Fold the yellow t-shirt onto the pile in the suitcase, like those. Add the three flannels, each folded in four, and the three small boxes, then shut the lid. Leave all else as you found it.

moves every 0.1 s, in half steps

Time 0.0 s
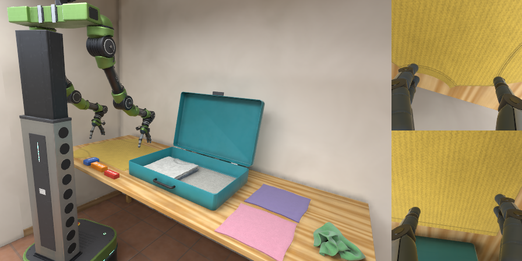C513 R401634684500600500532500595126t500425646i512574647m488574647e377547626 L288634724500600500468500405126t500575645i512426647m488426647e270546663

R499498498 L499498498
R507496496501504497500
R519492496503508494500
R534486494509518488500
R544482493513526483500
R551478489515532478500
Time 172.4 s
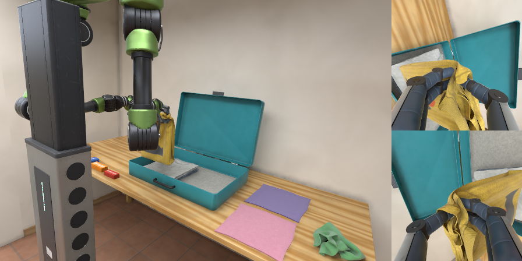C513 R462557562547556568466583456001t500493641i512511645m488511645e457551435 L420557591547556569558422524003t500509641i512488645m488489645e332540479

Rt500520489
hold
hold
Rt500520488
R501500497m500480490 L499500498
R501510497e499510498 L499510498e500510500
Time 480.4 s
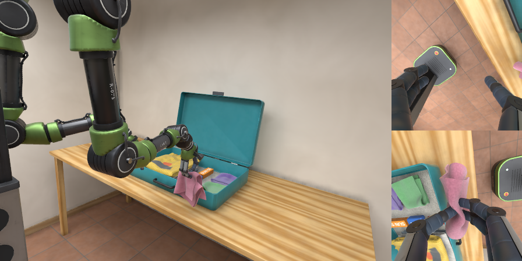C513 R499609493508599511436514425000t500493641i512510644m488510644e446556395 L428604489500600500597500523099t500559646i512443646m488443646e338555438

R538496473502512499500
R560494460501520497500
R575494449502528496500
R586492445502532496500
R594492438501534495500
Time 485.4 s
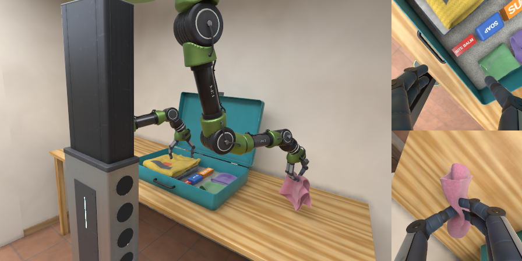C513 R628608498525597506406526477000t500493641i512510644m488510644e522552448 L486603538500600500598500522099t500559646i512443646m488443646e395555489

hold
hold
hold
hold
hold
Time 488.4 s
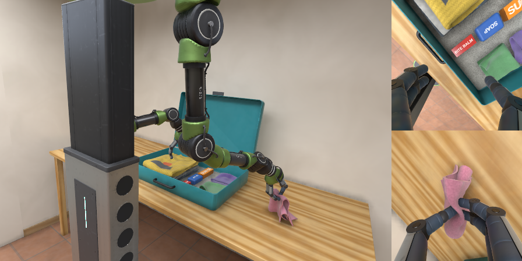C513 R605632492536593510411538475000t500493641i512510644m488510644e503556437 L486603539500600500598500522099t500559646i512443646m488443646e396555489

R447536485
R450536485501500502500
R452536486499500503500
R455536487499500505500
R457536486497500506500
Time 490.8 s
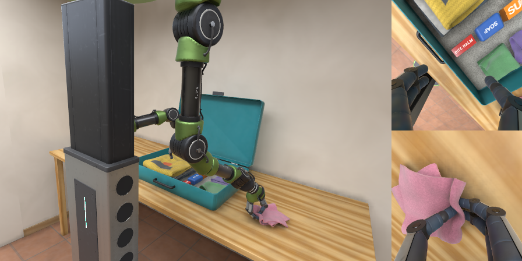C513 R582653486523597506406524474000t500493641i512510645m488510644e496556433 L486604539500600500598500522099t500559646i512443646m488443646e396555489

R496498498t500488504i500508502m500508502
R495498499t500486505i500509502m500509502
R492496498t500483504i500512502m500512502
R492494498t500487502i500506501m500506501
R491492496t500487501i500506500m500506500
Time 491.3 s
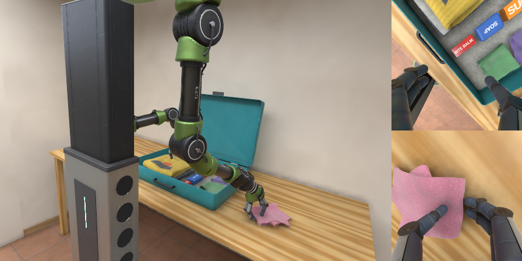C513 R581653486523597506406524474032t500474646i512522647m488522647e496556432 L486603539500600500598500522099t500559646i512443646m488443646e396555489

R491490496t500492500
R489488497t500497500i500505500m500505500
R489486497t500500499i500506500m500506500
R489482497i500505500m500505500
R491478496t500498500i500505500m500505500
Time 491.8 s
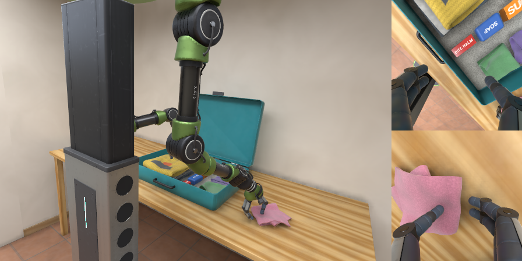C513 R579651485523597506406524474044t500469645i512529647m488529647e493556430 L486603539500600500598500522099t500559646i512443646m488443646e396555489

R494470497t500497500i500504500m500504500
R497462499500502500500t500496500i500504500m500504500
R502452508499512505500
R507444517498522513500t500498500i500503500m500503500
R512440525498530520500
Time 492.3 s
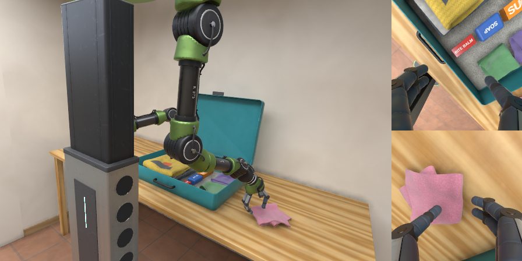C513 R580642486520598504404521480053t500464646i512534647m488534647e492556429 L486603539500600500598500522099t500559646i512443646m488443646e396555489

R514440531497532523500t500498500i500502500m500502500
R516442535497534523500
R517444534498536520500i500502500
R524446533500540516500m500501500
R525450532499540514500t500499500m500502500
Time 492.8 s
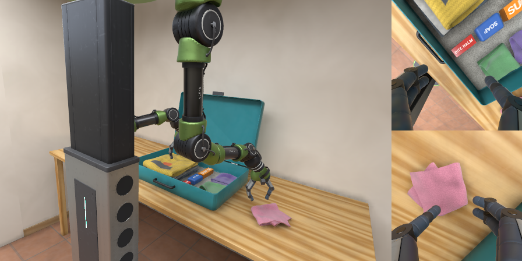C513 R583632493507600500400507504056t500463645i512536647m488536647e500556435 L486604539500600500598500522099t500559646i512443646m488443646e396555489

R528452532501540513500
R528456532501538513500m500501500
R520466523502528511500
hold
R502490503499508503500
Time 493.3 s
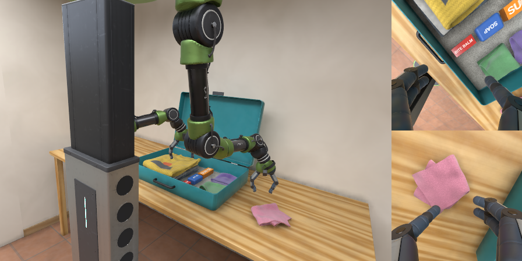C513 R588625498500600500403500524057t500462645i512536647m488537647e508555443 L486604539500600500598500522099t500559646i512443646m488443646e396555489

hold
hold
hold
R501506486500496500500
R502514471500492500500
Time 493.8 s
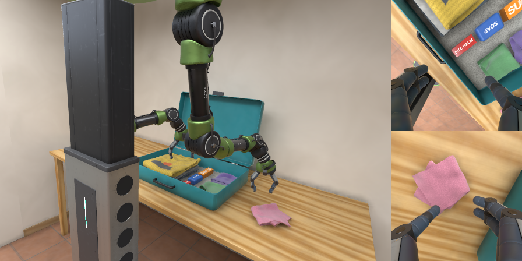C513 R588625497500600500403500524057t500462645i512536647m488537647e508555444 L486603539500600500598500522099t500559646i512443646m488443646e396555489

R503522454500486500500
R503526445500480500500m500499500
R505528437500478500500
R506530434502476499500
R504534435501478497500
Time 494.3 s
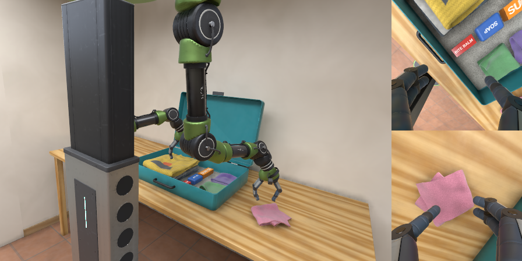C513 R589631486499600500401499511057t500462645i512536647m488536647e504556439 L486603539500600500598500522099t500559646i512443646m488443646e396555489

R503536438501478497500
R503538442499480498500
R505538449500484500500
R503538454500486500500
R502538460500486500500
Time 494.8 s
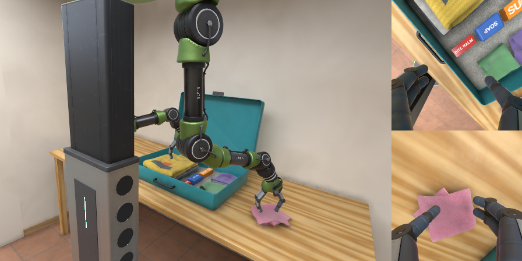C513 R590639476500600500400500499057t500462645i512537647m488536647e501556435 L486603539500600500598500522099t500559646i512443646m488443646e396555489

R500534465499488498500
R502528471
R501518481500494500500
hold
R500502496
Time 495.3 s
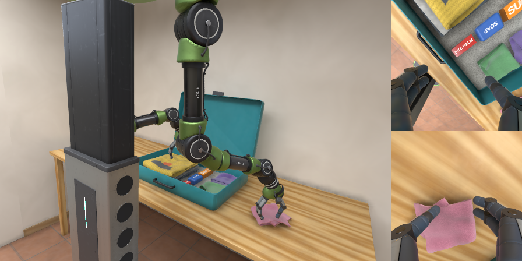C513 R590643471499600500400499494057t500462645i512537647m488536647e500556435 L486603539500600500598500522099t500559646i512443646m488443646e396555489

hold
hold
hold
R497508502501510502500t500504500i500496500m500496500
R495518503500518504500t500505500i500495500m500495500
R493528504500518504500t500505500i500495500m500495500
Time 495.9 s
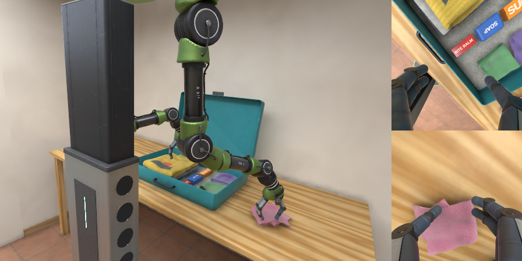C513 R590645472498600500400498499050t500466646i512533647m488533647e501556436 L486603539500600500598500522099t500559646i512443646m488443646e396555489

R495534503
R496532500t500511498i500492499m500492499
R497530499t500503499i500497499m500497499
R497526499t500499500i500501500m500501500
R497524499i500503501
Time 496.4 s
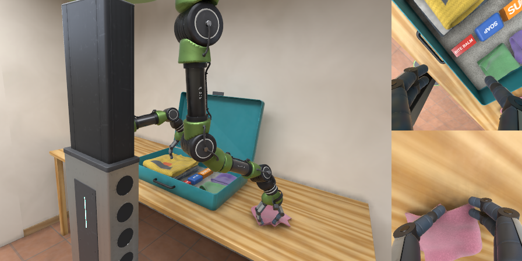C513 R590651472497600500400497502042t500470645i512529646m488529646e504556437 L486603539500600500598500522099t500559646i512443646m488443646e396555489

R499520498
R500518500
R499518498
R499514498
R497510499
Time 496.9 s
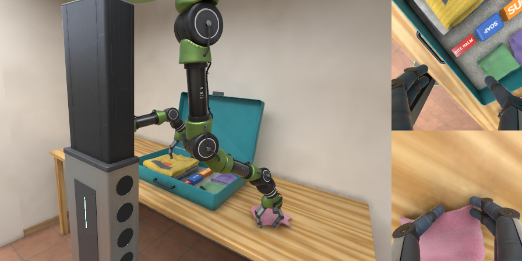C513 R590655472497600500400497502044t500469645i512531647m488530646e506556438 L486603539500600500598500522099t500559646i512443646m488443646e396555489

R497506499
Rt500499501
hold
Rm500500501
Rt500498501
Rt500500501i500497500m500498501
R495506499t500505499i500496499m500497500
R494506497500502500500t500511497i500491498m500492498
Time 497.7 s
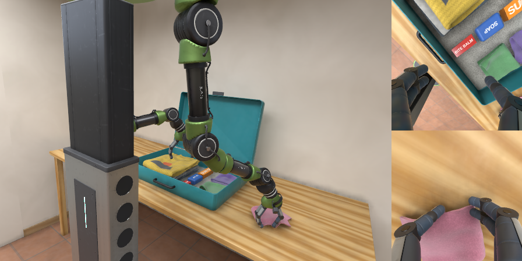C513 R590655472498600501400498502040t500472645i512528646m488529646e507556438 L486603539500600500598500522099t500559646i512443646m488443646e396555489

R491506496500504500500t500518494i500486496m500486496
R489504497498506501500t500522492i500483495m500482495
R489502497t500519493i500485496m500483496
R489500497500506500500t500510497m500489498
R489500497500506500500t500502502i500496501m500495501
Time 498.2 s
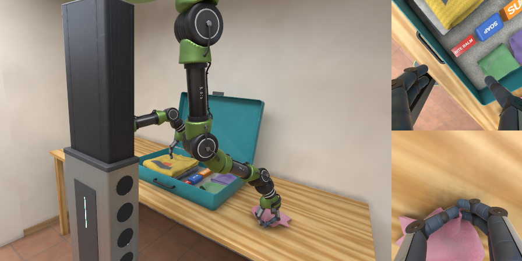C513 R588656472497600500400497505000t500495638i512508641m488511642e506556438 L486603539500600500597500522099t500559646i512443646m488443646e396555489

R489500497500508500500t500498503i500500502m500499502
R490498499500508500500t500495503i500504502m500501502
R490500499500508500500t500492504i500506503m500504503
R489500497500510500500t500490505i500507504m500507504
R489500497500512500500
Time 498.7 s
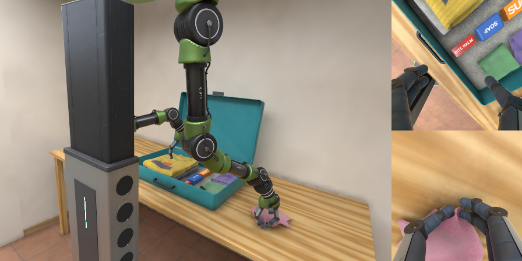C513 R587655472497600501401497511011t500485645i512514646m488511644e505556438 L486603539500600500598500522099t500559646i512443646m488443646e396555489

R489500497500512500500t500502500i500499500m500502502
R489502497500514500500t500510496i500492497m500496499
R489502497500516500500t500517492i500487494m500491497
R489502497500518500500t500519490i500485493m500488495
R489500497500520500500t500515493m500489496
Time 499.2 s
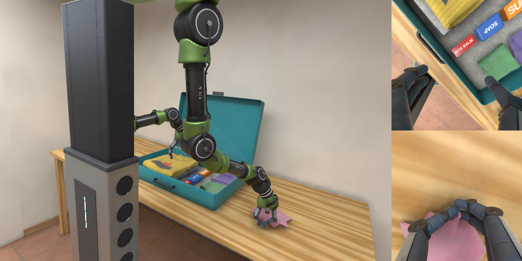C513 R585655471498600501402497522000t500496640i512503642m488507643e504556437 L486603539500600500598500522099t500559646i512443646m488443646e396555489

R490500499499522498500t500511495i500493498
Rt500509496i500495499m500490497
Rt500508496m500491497
Rt500507497i500497499m500492498
Rt500505499i500498500m500494499
Rt500504499i500499500m500495499
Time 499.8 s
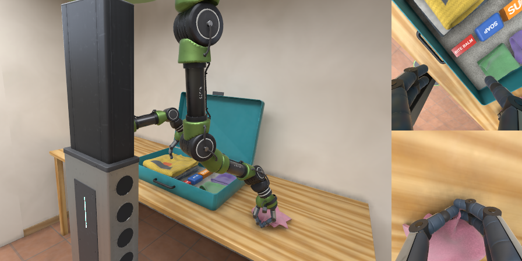C513 R584655472498600501404498530000t500495642i512504644m488507645e504556438 L486603539500600500598500522099t500559646i512443646m488443646e396555489

Rt500503499i500500501m500497499
Rt500502500i500500501
R496500498t500499501i500502501m500499500
R496496498t500493502i500507501m500504501
R496494498t500488503i500512502m500509502
R499492498t500491503i500508502m500507502
R499488498t500490501i500509501m500512501
R499482498501500502500t500495500i500505500m500510501
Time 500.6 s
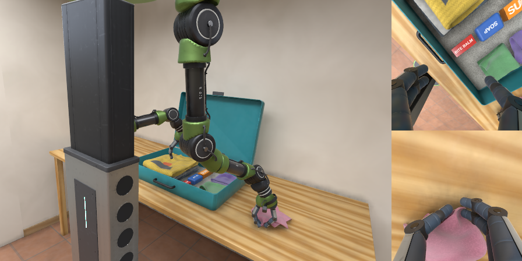C513 R584654471498600501404498530015t500483646i512515646m488515646e503556437 L486603539500600500598500522099t500559646i512443646m488443646e396555489

R497472499t500495500i500506500
R502464499500502500500t500497500m500502500
R519458501500506500500
R538456498500512500500
R556458500501516502500
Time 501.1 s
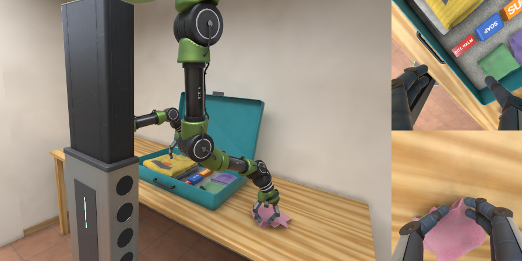C513 R586648471498600501405497532026t500478645i512521646m488521647e503556437 L486603539500600500598500522099t500559646i512443646m488443646e396555489

R563462500501518502500
R566468501499518503500
R567474500500516500500
R571480503500514500500
R573488502500514500500
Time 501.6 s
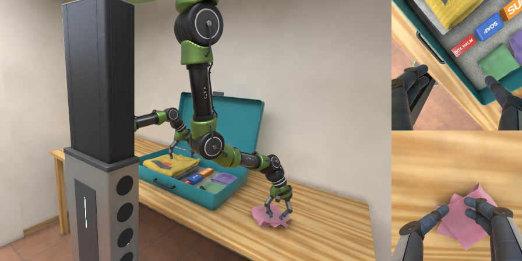C513 R599642472497600502410496543026t500478645i512521646m488521647e513555441 L486603539500600500598500522099t500559646i512443646m488443646e396555489

R574492503500512500500
R571496503500512500500
R552496502
hold
hold
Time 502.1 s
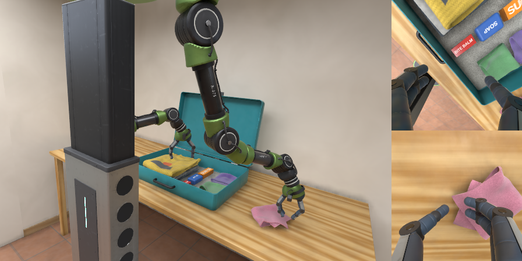C513 R612641472497600502413496549026t500478645i512521646m488521647e525551446 L486604539500600500598500522099t500559646i512443646m488443646e396555489

hold
hold
hold
R499510498500514500500
R499522498500528500500
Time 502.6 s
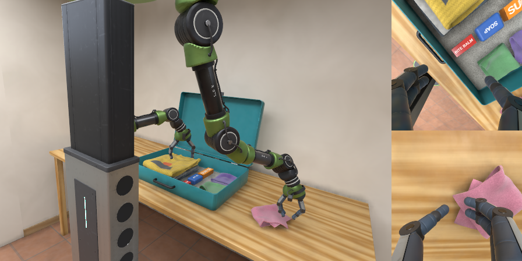C513 R612641472497600502413496550026t500478645i512521646m488521647e526551447 L486603539500600500598500522099t500559646i512443646m488443646e396555489

R499532498500540500500t500504499i500497499m500497499
R499534498501544502500t500502500i500498500m500498500
R498536497501546502500t500504499i500497499m500497499
R498534497501544502500t500500501i500500501m500499501
R498532497500534500500
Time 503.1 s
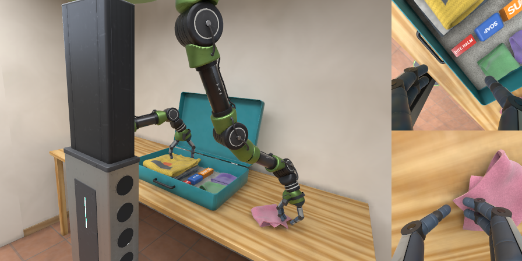C513 R612649472497600504431495572021t500481645i512519646m488519646e535547451 L486603539500600500598500522099t500559646i512443646m488443646e396555489

R498530497500524500500
R499526498t500499500
R497522499
R497518499
R497514499
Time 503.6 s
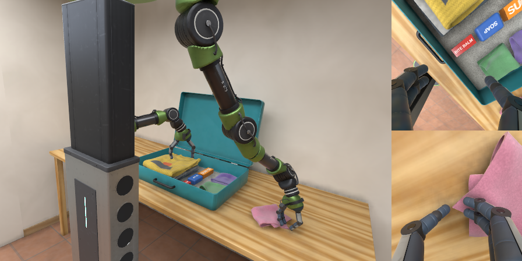C513 R612654472497600504439495579023t500480646i512519647m488519647e543543455 L486603539500600500598500522099t500559646i512443646m488443646e395555489

R496514498
R496514498m500500499
hold
hold
Rm500501501
